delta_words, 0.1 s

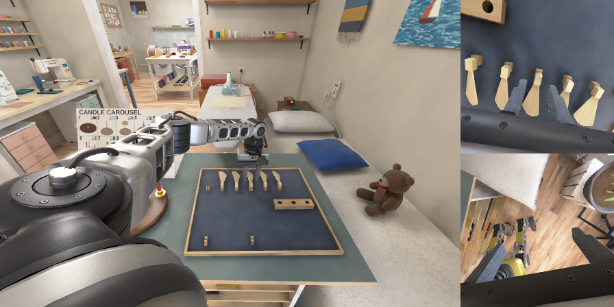R 405 84 -166, 0 100 0, 64 0 -77, 110. L 83 478 542, 1 100 -5, -100 1 -1, 35. Base. Head 50 34. Camera 539, 0 56 83, 100 0 0

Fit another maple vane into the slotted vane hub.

R right 0 L down 12 tipright 1 close 11 B500500500
